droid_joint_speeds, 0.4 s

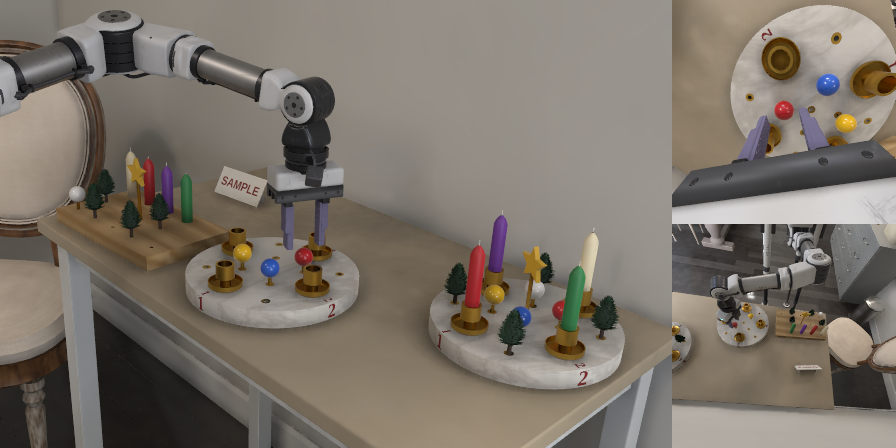R joints -7 102 98 94 79 81 35, 660 -348 88, 0 -1 -100, -87 50 -1, 42. Torso joints 610. Base. Camera -251 -1058 575, 76 54 -37, 59 -80 5

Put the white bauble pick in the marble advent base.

[-0.50, 0.13, -0.17, 0.46, -0.09, 0.04, 0.13, 0.62, 0.000, 0.000, 0.000, 0.000]
